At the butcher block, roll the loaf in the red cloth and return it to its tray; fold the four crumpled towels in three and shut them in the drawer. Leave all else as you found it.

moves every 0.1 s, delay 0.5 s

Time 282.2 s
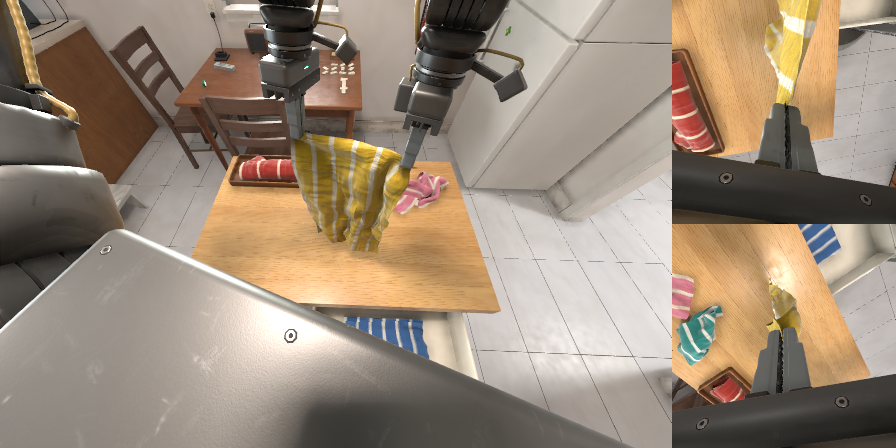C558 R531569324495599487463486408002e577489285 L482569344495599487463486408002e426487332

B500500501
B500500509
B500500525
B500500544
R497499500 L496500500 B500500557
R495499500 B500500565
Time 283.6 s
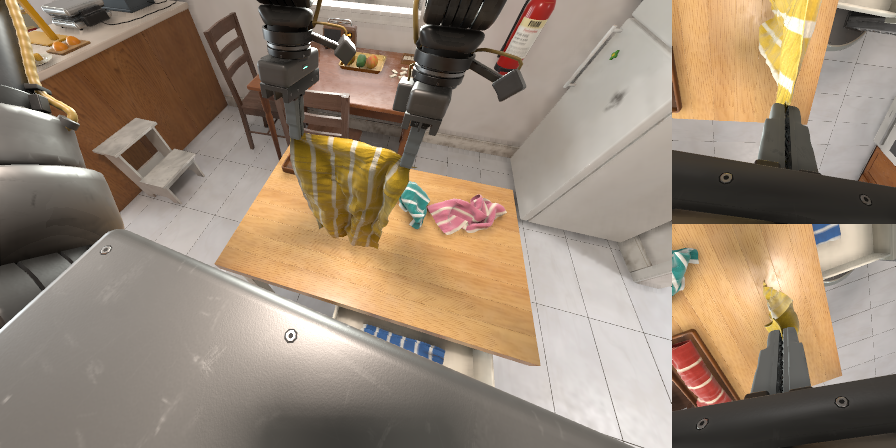C558 R531568324495599487463486408002e577489284 L481569344495599487463486408002e426487332

R502500499
hold
hold
hold
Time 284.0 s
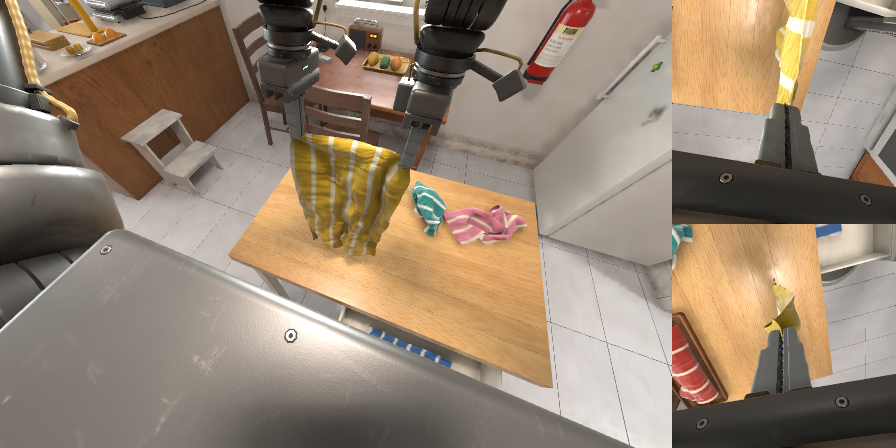C558 R531568324495599487463486408002e577489285 L482569344495599487463486408002e427487332

hold
hold
hold
hold
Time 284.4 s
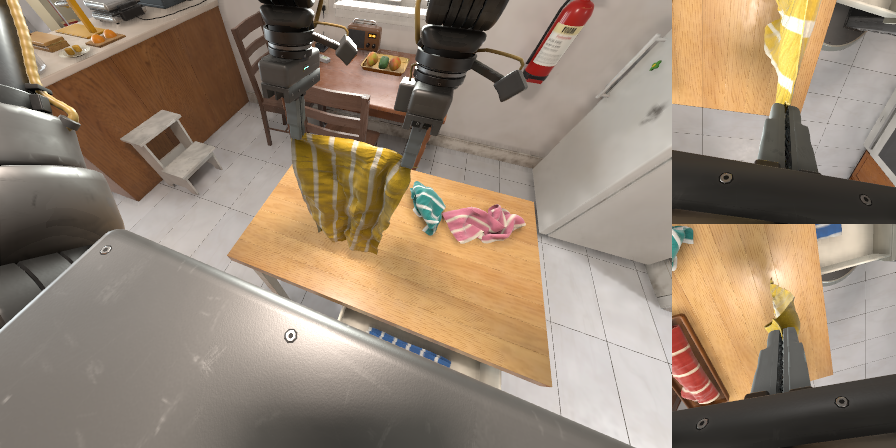C558 R531569324494599487463486408002e577489285 L482569344495599487463486408002e426487332

hold
hold
hold
hold
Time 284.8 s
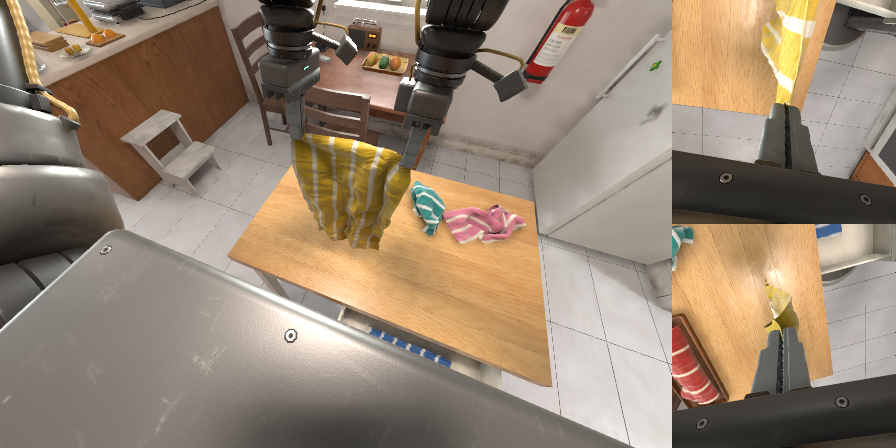C558 R531569324494599487463486408002e577489285 L482569344495599487463486408002e426487332

hold
hold
hold
hold
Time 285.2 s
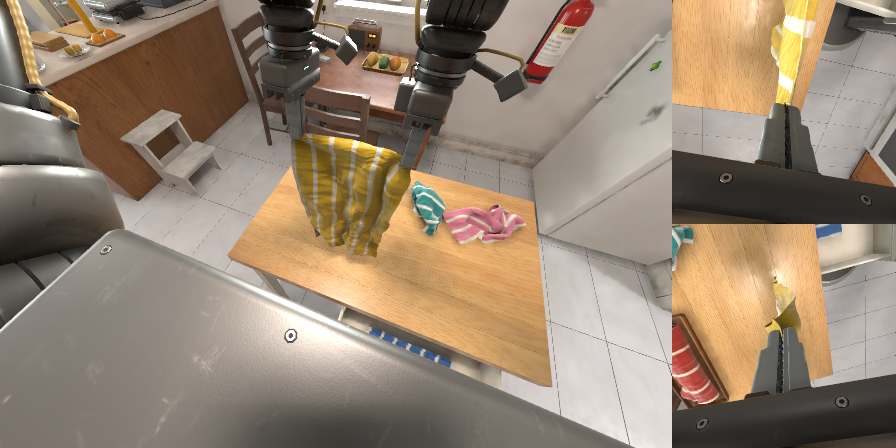C558 R532569324495599487463486408002e577489285 L482569344495599487463486408002e426487332

hold
hold
hold
hold
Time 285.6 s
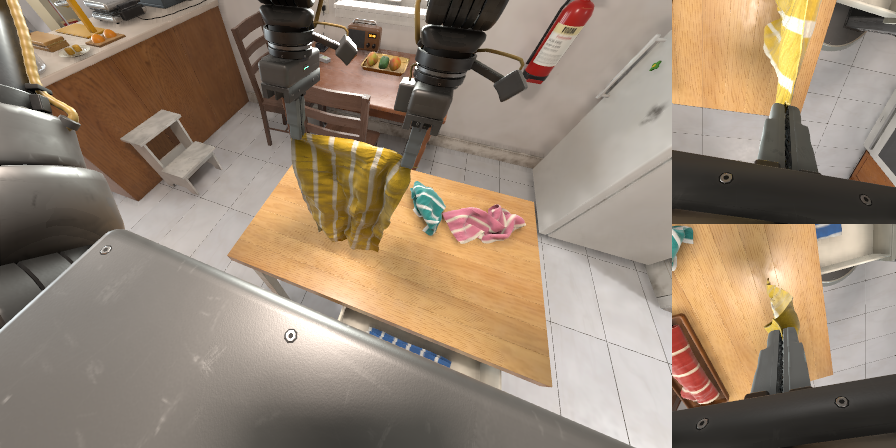C558 R531569324494599487463486408002e577489285 L482569344495599487463486408002e426487332

hold
hold
hold
hold
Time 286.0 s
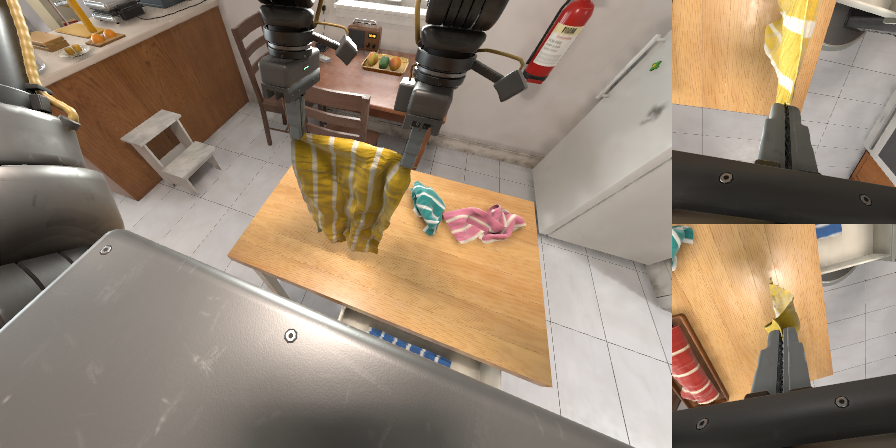C558 R532569324495599487463486408002e577489285 L482569344495599487463486408002e426487332

hold
hold
hold
hold
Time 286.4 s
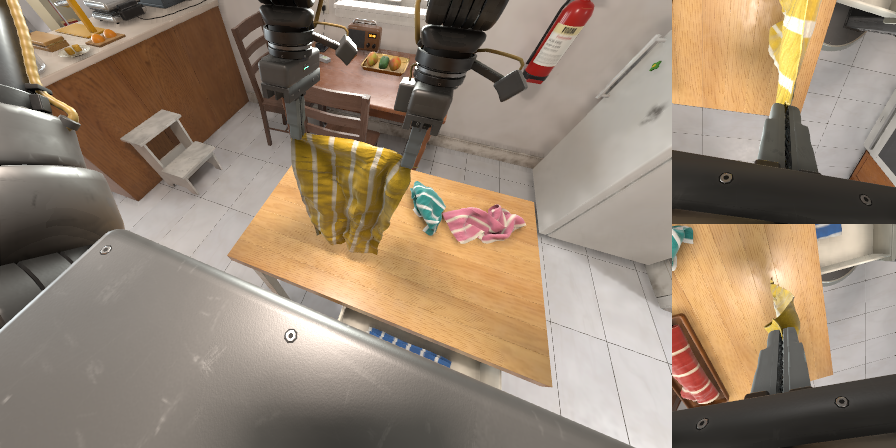C558 R532569324495599487463486408002e577489285 L482569344495599487463486408002e426487332

hold
hold
hold
hold
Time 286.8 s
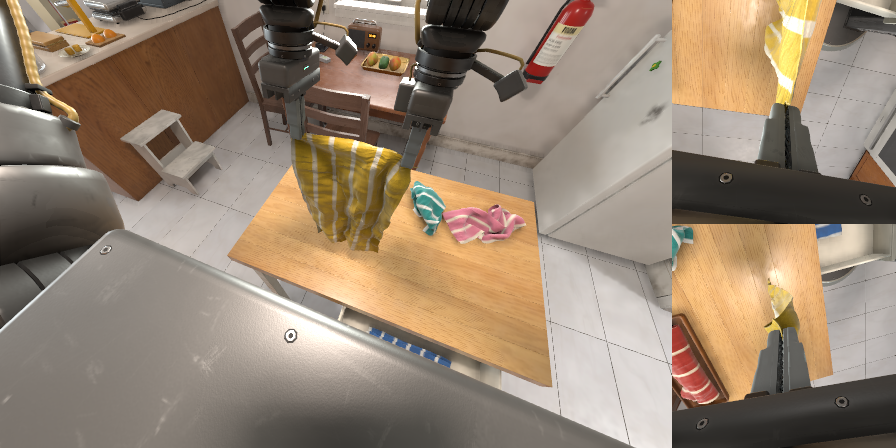C558 R532569324495599487463486408002e577489285 L482569344495599487463486408002e426487332

hold
hold
hold
hold
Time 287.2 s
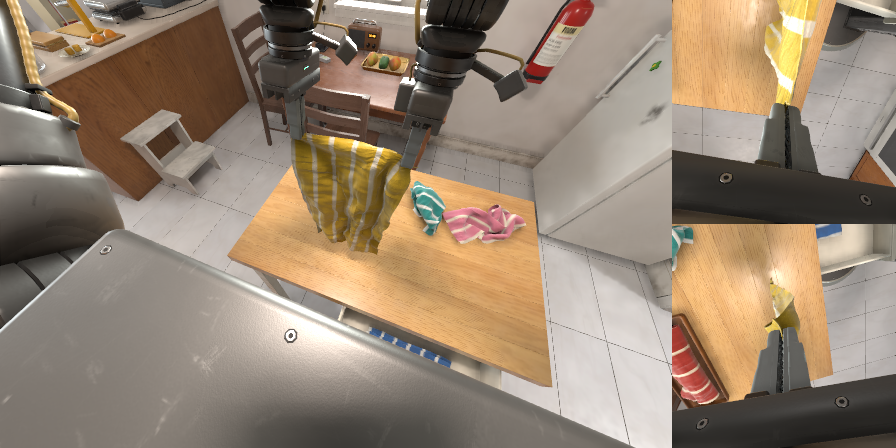C558 R532569324495599487463486408002e577489285 L482569344495599487463486408002e426487332

hold
hold
R499500497 L499500497
R494500483499500501500 L493500484499500501500
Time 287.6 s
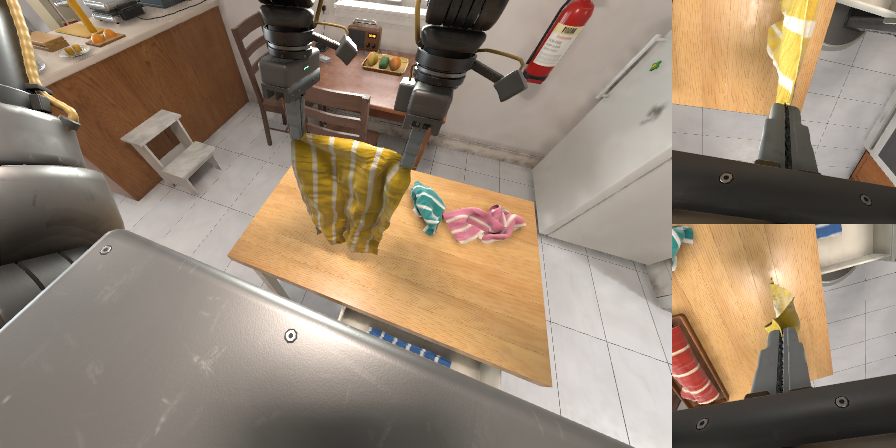C558 R532569324495599487463486408002e577489285 L482569344495599487463486408002e426487332

R488500468497500501500 L487500468498500501500
R485500459496500501500 L484500459497500501500
R484501459496500501500 L484501459496500502500
R485502462496500502500 L484502462496500502500
R487503466496500502500 L486503466495500502500e485501495
R489504470496500502500e506503501 L488503470496500502500e486501495
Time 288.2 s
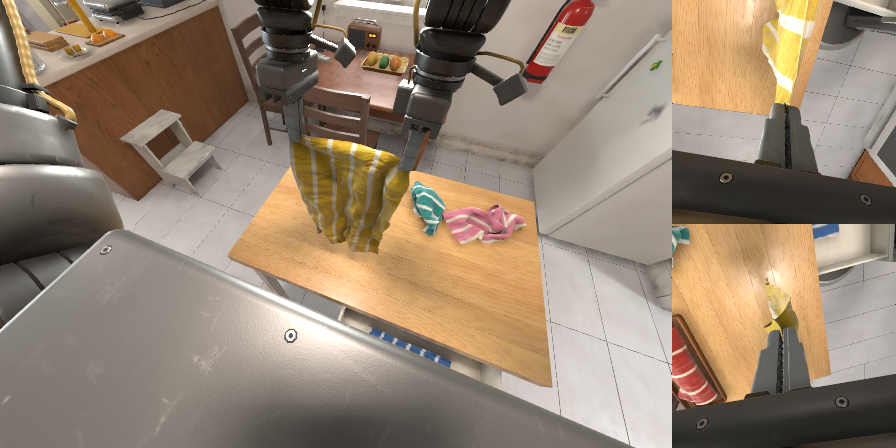C558 R530569320494599486463485408002e578489284 L480569340494599487463485408002e425487331

R490504472496500501500e504503501 L489504473496500502500e489502497
R491504475496499501500 L490504475496500502500e491503500
R492504477496499501500 L491505478496500502500e492504502
R494505482496500502500 L493505482496499502500e494504502
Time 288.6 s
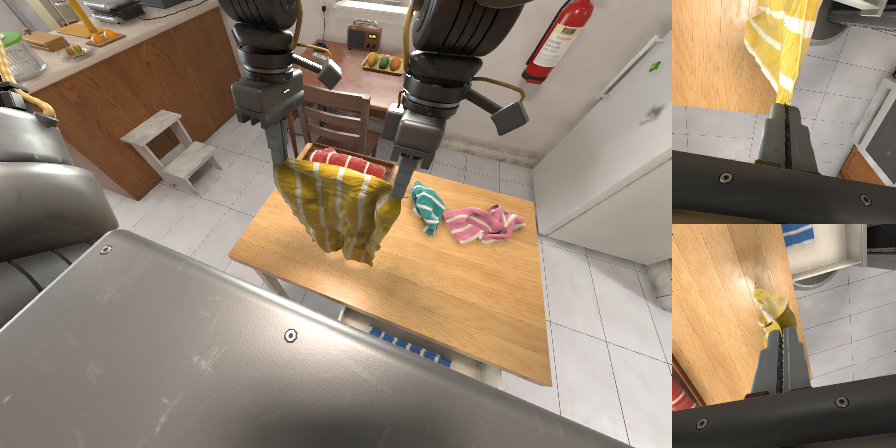C558 R524569306492598482463480409002e583491285 L474569326493598483463481409002e418488330

R495506486496500502500 L495506487496500502500e496503503
R497507491496500502500 L496506491496500502500e499504504
R498508493496500501500 L498508494496500502500e501505506
R500512497497500501500 L499512496496500501500e503508508
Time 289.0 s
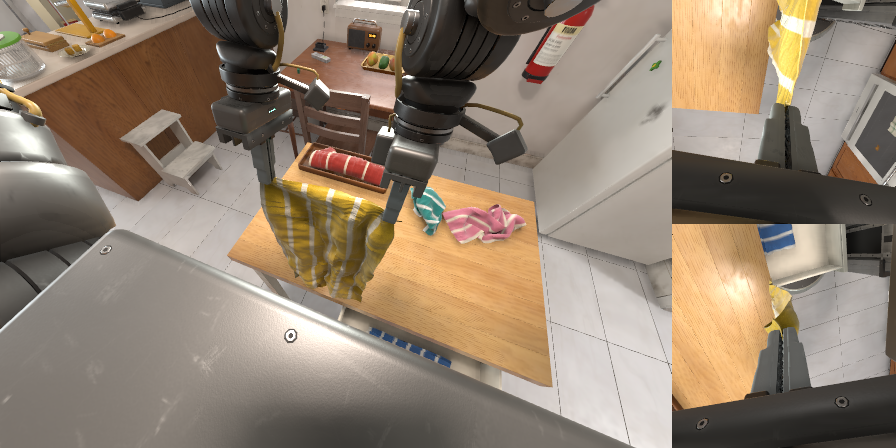C558 R520571295491597477464475410002e585493285 L470571315490597478464476410002e413489329

R500516499497500502500 L499516499496500501500
R501520502 L500520502497500501500
R502523504498500502500 L501523504498500502500
R504524507499500502500 L503523507499500501500
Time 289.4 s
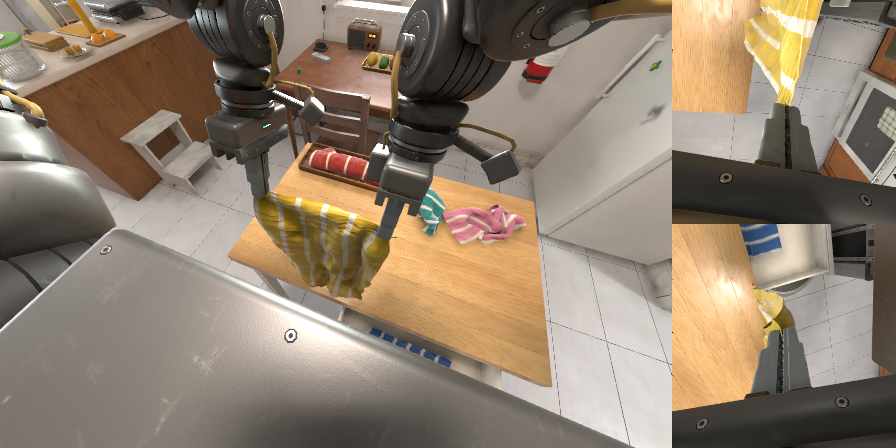C558 R518573291489596473464471411002e586495287 L468573311489596474464471411002e412490330

R505523509500500502500 L504522509
R506521513 L505521513501500500500
R507521517502500501500 L506521517
R509521521 L508521522e513511511
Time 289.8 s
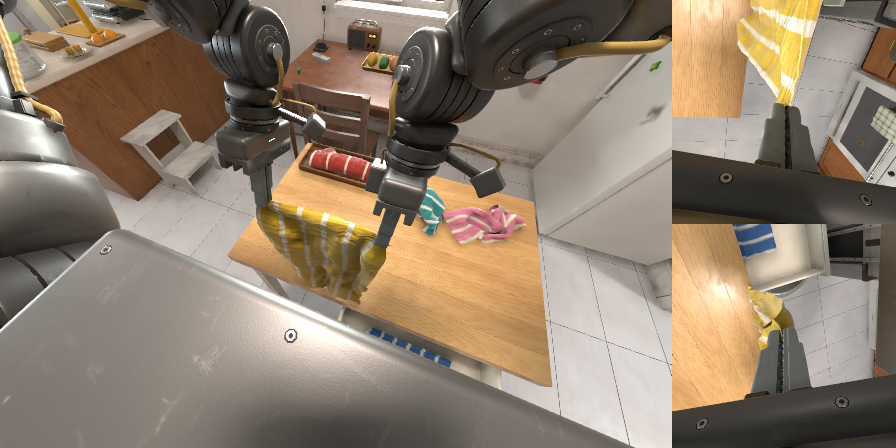C558 R518580291487594470465467412002e588502291 L468580311487594469465467413002e415495335

R510521524502501501500 L510521525501500500500e512511511
R511522527 L511522527e515512511
R512522528502500501500 L511523528502500500500e515513511
R512523528502500501500 L510524528e515514511
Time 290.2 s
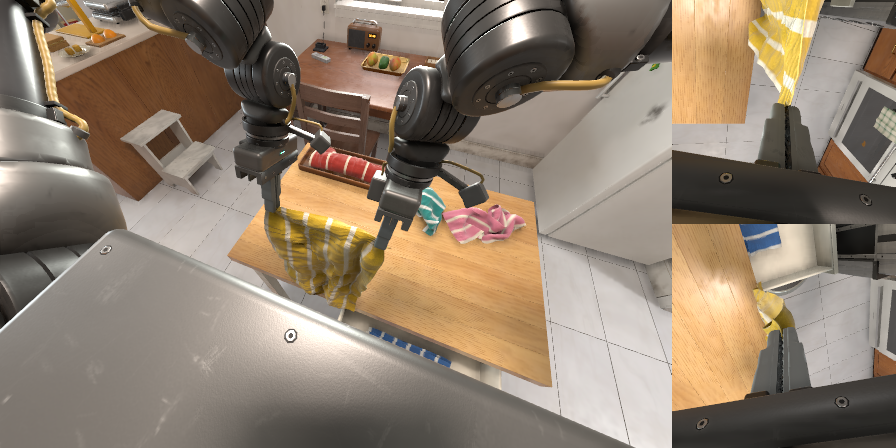C558 R520588295485594470466466412002e589507293 L470588315487594469465467412002e418499338

R511524527502500501500 L510524527502500499500e514515510
R511526527503500501500 L510526527503500499500e514516510
R512528528505500500500 L510528528504500499500e515515509
R513529529506501500500 L511530529504500499500
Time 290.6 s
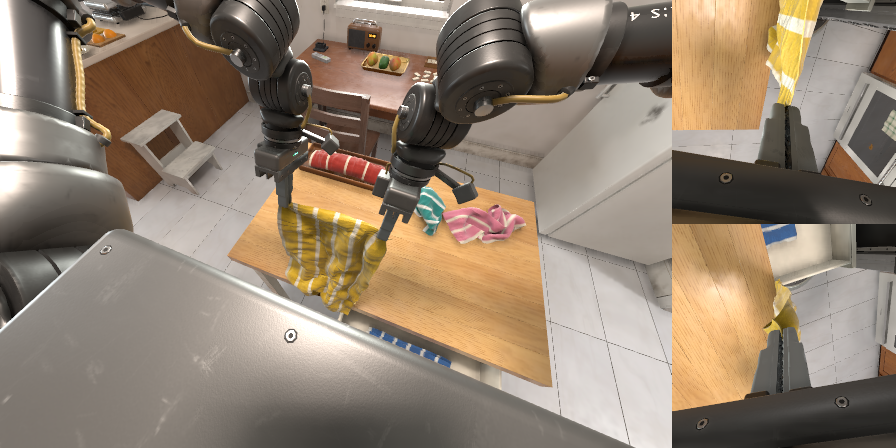C558 R523596304483594472465468412002e590512295 L474596324488595470465468412002e423504342

R513531529506501500500 L511531530505500499500
R513533531505501500500 L512533531505500498500
R513534531505500500500 L512534532505500498500
R513534532506500500500 L512533532505500498500
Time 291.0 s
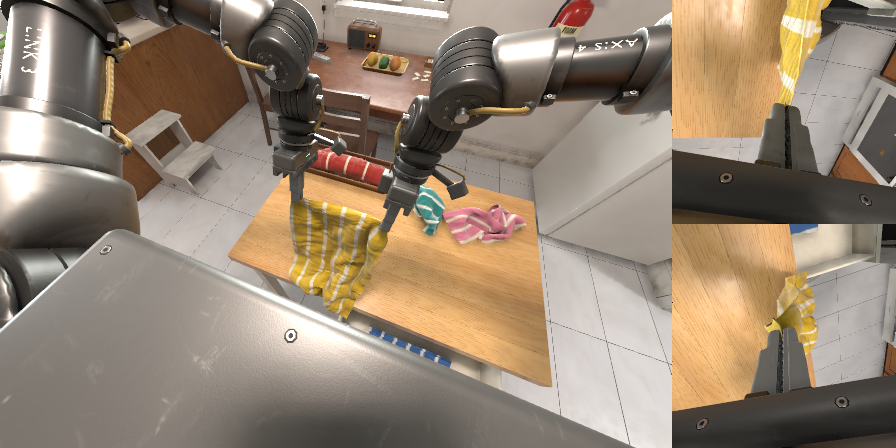C558 R527605314482595475466470411002e590517297 L478605334489596473464470411002e429510346

R513533531506500500500e495519506 L511533532505500499500e512531509
R514533531506501500500 L512533531505500499500
R514532530506501500500 L511533530506500498500
R513532530507501499500 L511532531507500498500
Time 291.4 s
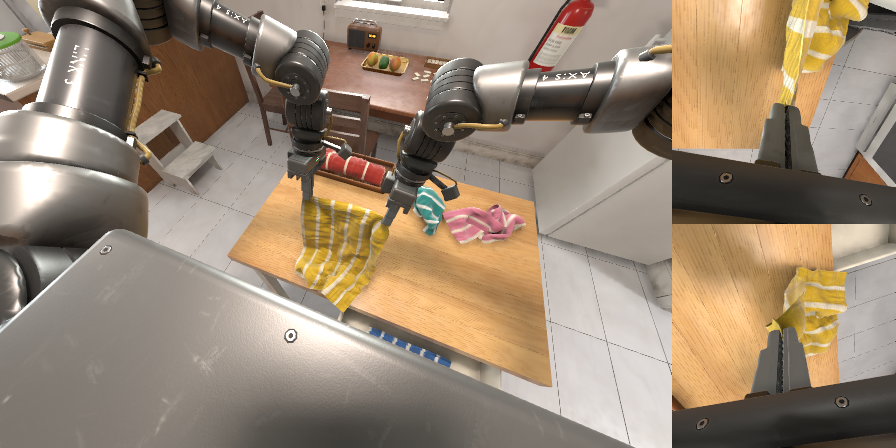C558 R532617325481596481465476410002e589524300 L482617345491597478464476410002e434517350

R513531530508500499500 L511531531507500497500
R513531531509500498500 L511532531508500497500
R514532531509501498500 L511532531508500497500e510531503
R513531530509501498500 L511531530509500498500e508531503
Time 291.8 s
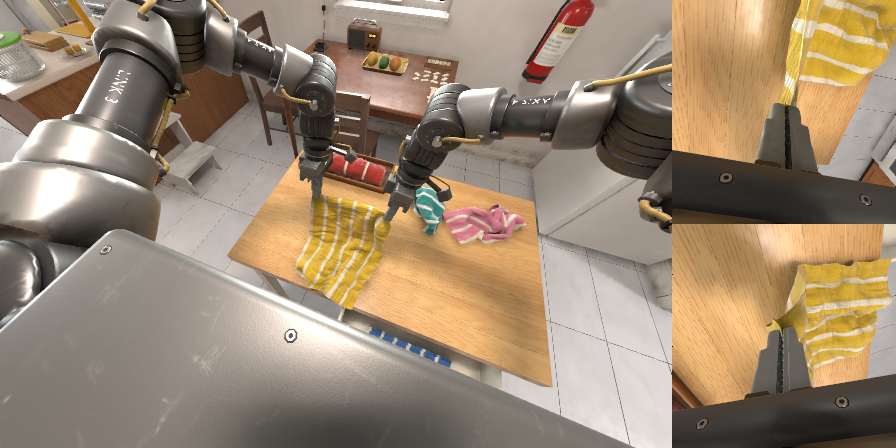C558 R537629337481597488464482408002e588532302 L487629357493598483463482409002e440527353

R514530529509501499500 L511530530509500497500e508528502
R513526528509501499500 L510527529509500497500
R512523525509501498500 L509524526508500497500
R510520523508500498500 L508521523507500498500
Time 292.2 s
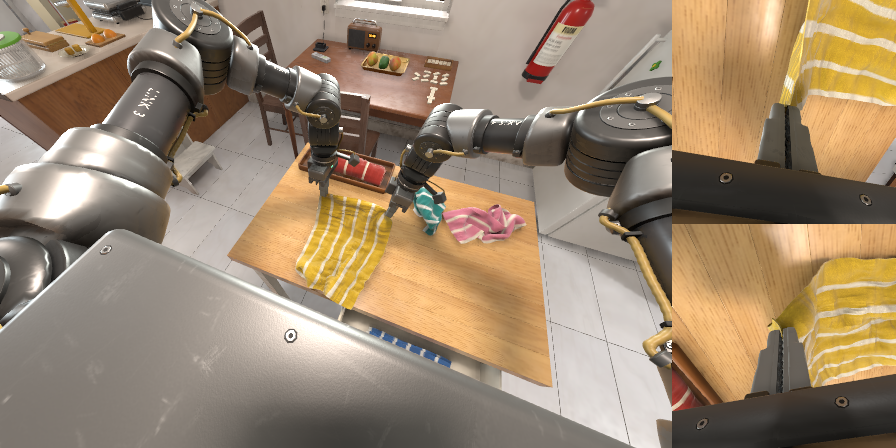C558 R541642350482598499464492407002e584544304 L492642370497600493463492407002e446539355

R510519522507500498500e493523500 L507519522507500498500
R510517521507501498500e495523499 L507517521507500498500
R509516519507501498500e496524499 L507516521507500498500
R509514518506501498500 L506515519506500498500
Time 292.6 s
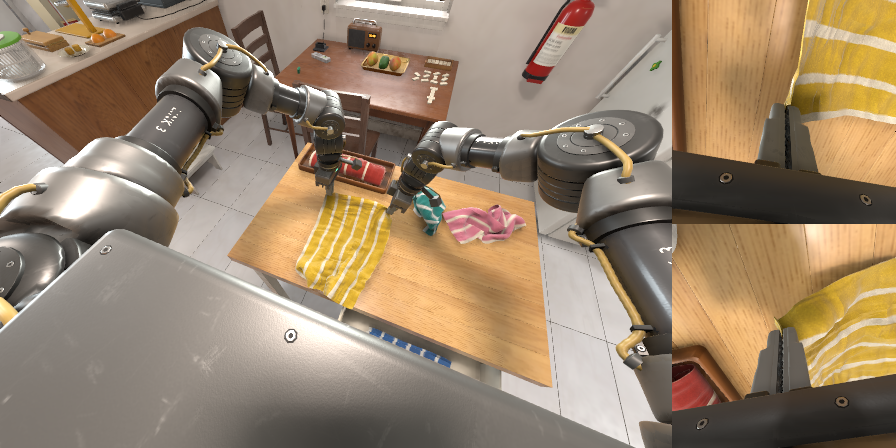C558 R545652359483598508462501407002e583551304 L496652379501600502463502407002e449547355

R508513517506501498500 L505513518506500498500
R508510516506501498500 L505511516506500498500
R507508514506500498500 L504509514506500498500
R505505509505500498500 L503505509
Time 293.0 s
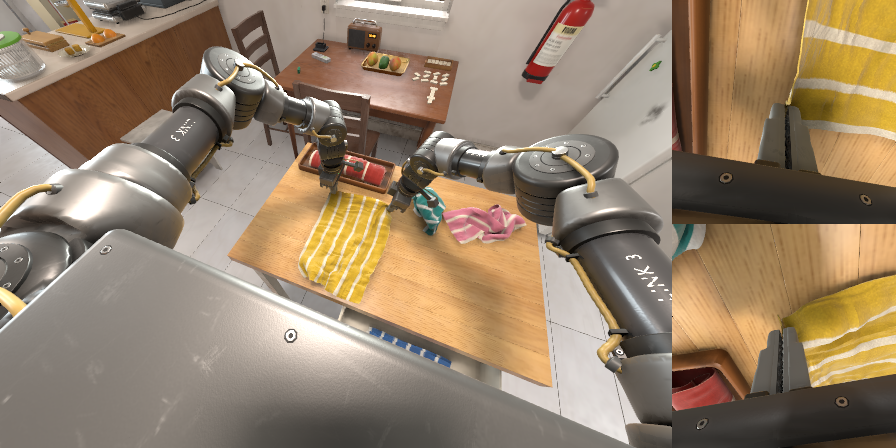C558 R549659367485597517462510408002e580559304 L499659387504599510463510408002e452553355

R503502504 L500502505503500500500
hold
hold
hold
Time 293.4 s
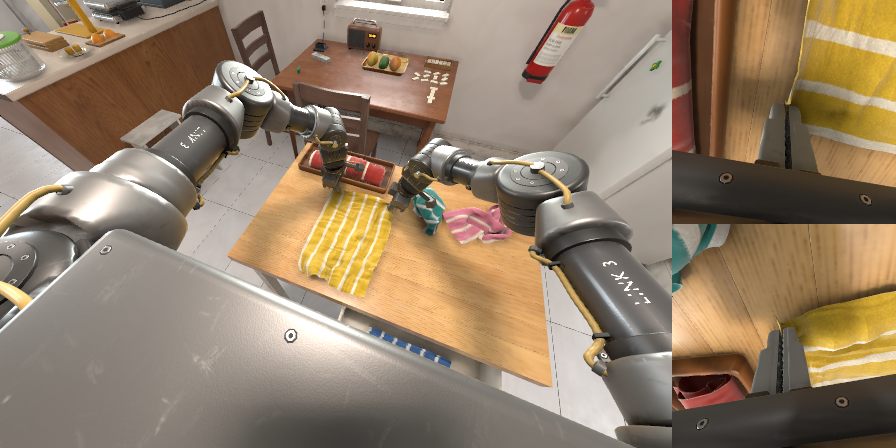C558 R551663373487596524461517409002e577565304 L501663393507598516463518409002e455558354

hold
R501493499 L499493499
R501486497500500499500 L498486497501500500500
R500480494 L497481495
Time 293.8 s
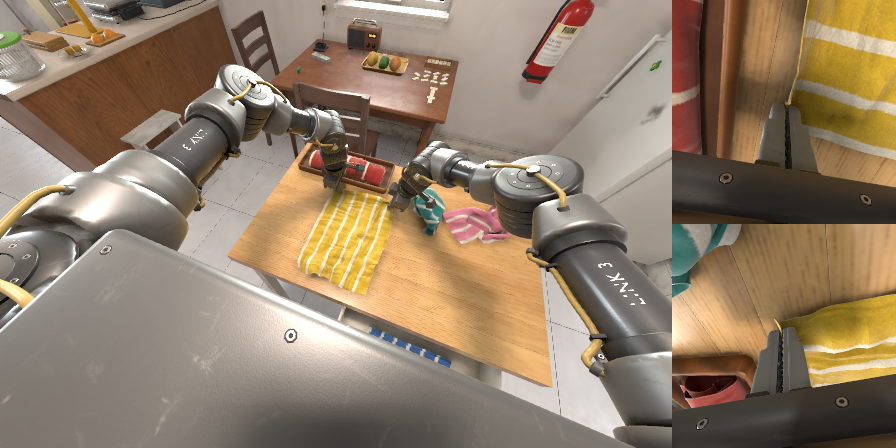C558 R551664375488596527462521410002e577567304 L502664395507598519463521409002e455559354

R498480491501501498500 L495481492e482492502
R497481489 L494482490501500500500e481492502
R496482488501500498500 L494483488
R495483485500500497500 L493483485502500500500
R494482481501500496500 L492481482502500500500
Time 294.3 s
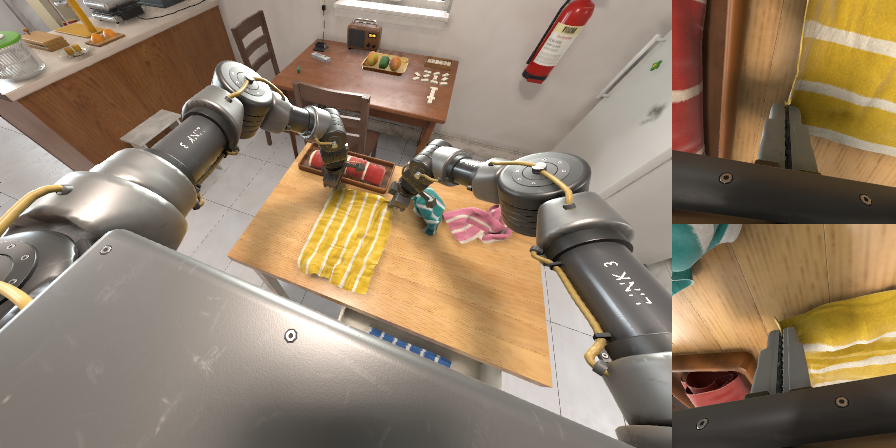C558 R551662374488596527462521410002e578565304 L502662394507598520463521409002e454557354

R493481476501501496500 L490481477502500499500
R491482473501501496500 L488482473502500499500
R489485472501501496500e504482500 L487486471503500499500
R489490471501500495500 L487490472
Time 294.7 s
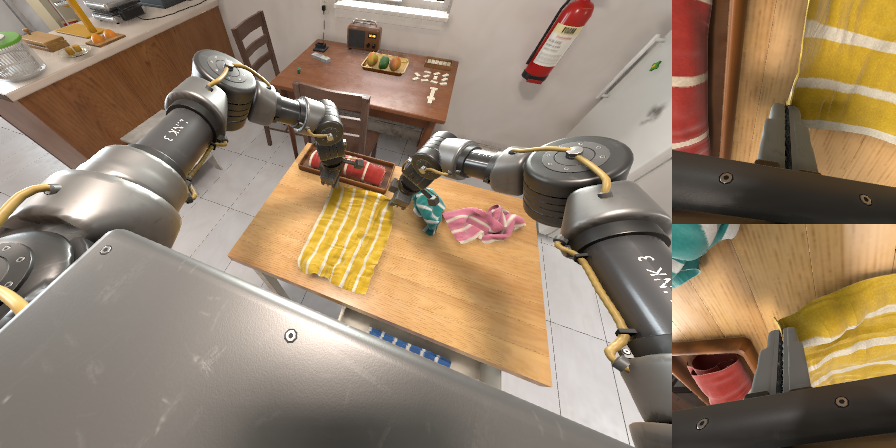C558 R550654370490596528462523410002e585556304 L500654390508597521463522410002e446552355

R489496472501501495500 L487496472503500500500
R490502472501501495500 L488502473503500499500
R490505473502501496500 L488506473503500499500
R490507473502500496500e489501503 L488509473503500499500e492504499
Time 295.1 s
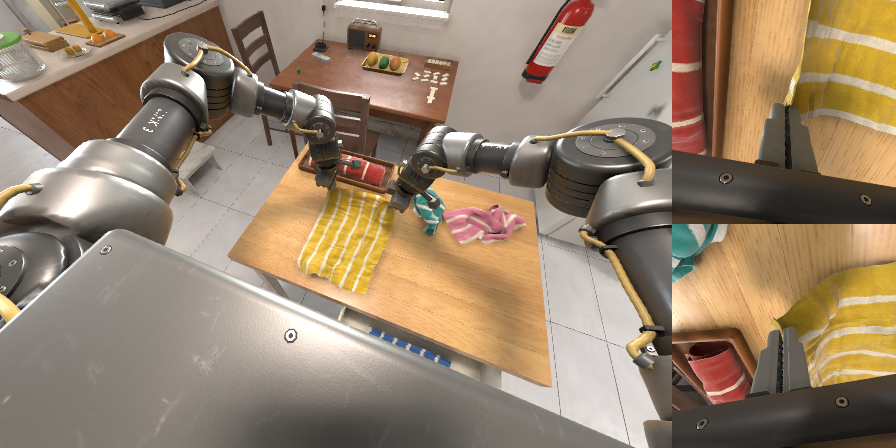C558 R547648362495595529462525411002e588551303 L497648382510597523464525410002e440548356

R490509474502501495500 L489510474503500499500e494508500
R491511475502501495500 L490511475504499499500e498510500
R491512477502501495500 L490513477
R491514479502500496500 L490515478503500499500
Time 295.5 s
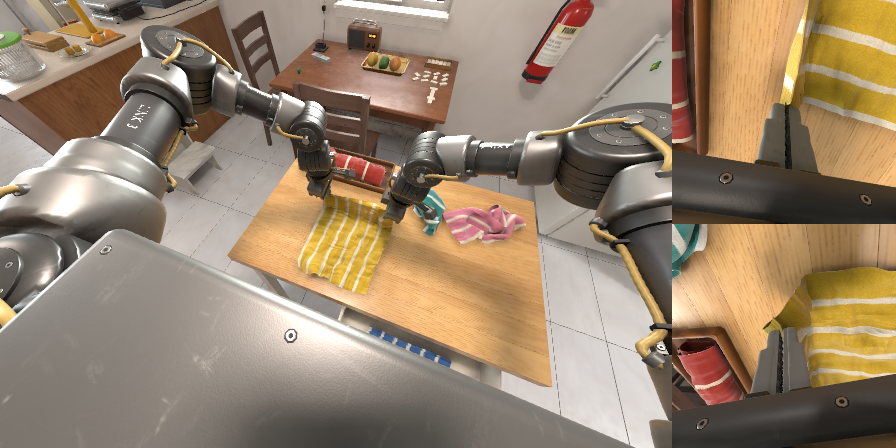C558 R542646350502595531463530412002e586548304 L492646370511595528464530412002e432546355

R493515481502500496500 L492516481503500499500
R493517482502500496500 L493516482504500499500
R494516483502501496500e486520501 L494516484504500499500
R495516485502501497500e490525499 L494516485504500499500
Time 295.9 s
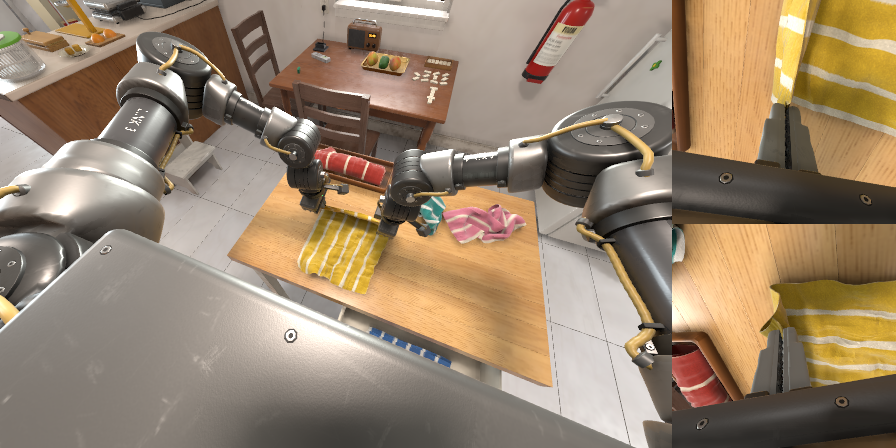C558 R539649342507594534464534413002e582548305 L489649362513594531465534413002e431548355

R496515487502501497500e493524498 L495515488e496522498
R496515489502500498500e492519499 L495515489502500499500e490524496
R496514490502500499500 L495514491e491523494
R497512492502500499500 L496513491502500499500
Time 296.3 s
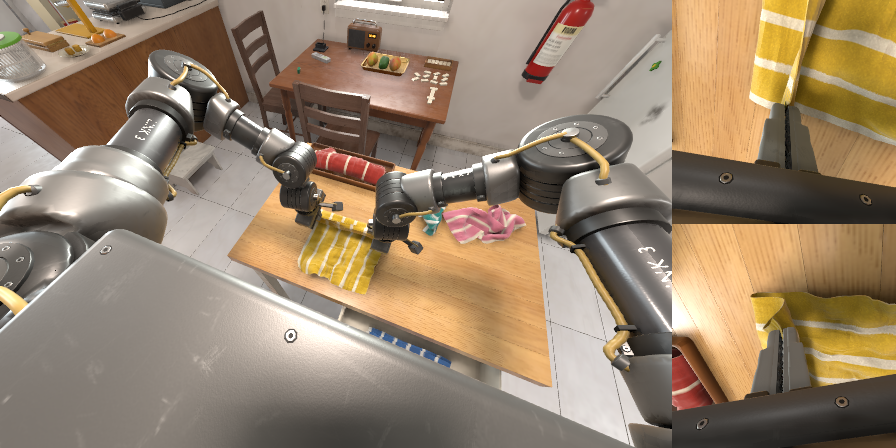C558 R536655334512593536465538414002e576553306 L486655354514593535466538414002e431554355

R498509493502500499500 L497509494502500500500
R499507495 L498507496502500500500
hold
L499502499
